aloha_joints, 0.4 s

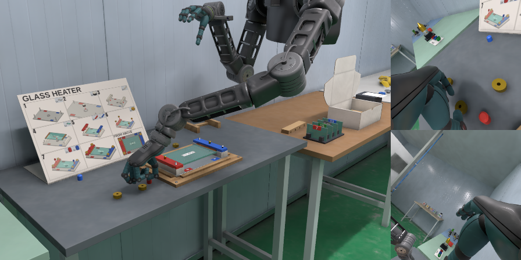R joints 10 6 -27 141 28 -64 -6, 419 41 449, 46 54 -70, 44 54 71, 96, tips 15 -12 123, 21 106 124, 4 106 125, -13 107 122. L joints 41 36 -59 61 25 -45 55, 653 342 23, -1 0 -100, -95 -30 1, 19, tips 17 -23 106, 17 -71 107, 6 -44 74, -10 -40 66. Torso joints 527. Base. Camera 746 1420 546, -22 -92 -31, -97 24 0
[0.715, 0.621, -1.026, 1.072, 0.438, -0.790, 0.965, 0.20, 0.017, -0.023, 0.106, 0.017, -0.071, 0.107, 0.006, -0.044, 0.074, -0.010, -0.040, 0.066, 0.178, 0.108, -0.477, 2.466, 0.483, -1.122, -0.102, 1.00, 0.015, -0.012, 0.123, 0.021, 0.106, 0.124, 0.004, 0.106, 0.125, -0.013, 0.107, 0.122, 0.527, 0.000, 0.000, 0.000]

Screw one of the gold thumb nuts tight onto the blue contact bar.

[0.707, 0.574, -1.028, 0.977, 0.417, -0.728, 0.961, 0.20, 0.017, -0.023, 0.106, 0.017, -0.071, 0.108, 0.006, -0.044, 0.075, -0.010, -0.040, 0.067, 0.178, 0.108, -0.477, 2.466, 0.484, -1.121, -0.102, 1.00, 0.015, -0.012, 0.123, 0.021, 0.106, 0.124, 0.004, 0.106, 0.125, -0.013, 0.107, 0.122, 0.527, 0.000, 0.000, 0.000]
